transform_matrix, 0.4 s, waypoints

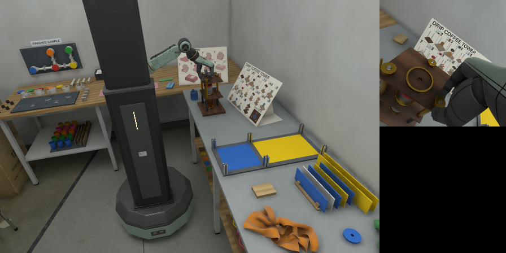R 86 -457 261, 0 0 -100, 1 -100 0, 14, tips 21 33 148, 21 78 150, 9 54 84, -13 50 74. Base. Camera -1389 -131 885, 83 -11 -54, -18 -98 -7
matrix: 1.000 0.010 0.005 0.086 0.010 -1.000 -0.003 -0.457 0.005 0.003 -1.000 0.261; gripper: 0.014; thumb: 0.021 0.033 0.148; index: 0.021 0.078 0.150; middle: 0.009 0.054 0.084; ring: -0.013 0.050 0.074
base: 0.000 0.000 0.000

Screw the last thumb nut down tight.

matrix: 1.000 0.010 0.005 0.087 0.010 -1.000 -0.003 -0.457 0.005 0.003 -1.000 0.261; gripper: 0.006; thumb: 0.001 0.039 0.148; index: 0.038 0.072 0.150; middle: 0.008 0.053 0.083
